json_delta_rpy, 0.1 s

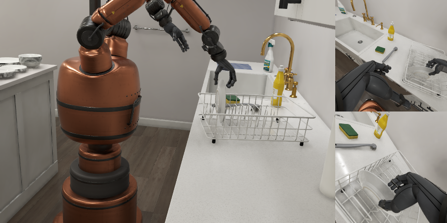R 583 -117 196, -17 4 -98, 94 31 -15, 40, tips 13 13 104, 18 66 105, 3 66 105, -10 65 102. L 379 28 335, 37 -67 -64, -54 -72 44, 81, tips 13 10 103, 18 -89 104, 3 -89 105, -11 -90 102. Camera 562 -1591 511, -13 95 -30, 99 15 5

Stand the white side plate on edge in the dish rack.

{"right": {"position": {"x": -1.6, "y": -0.4, "z": 9.0}, "grip": 0.60}}
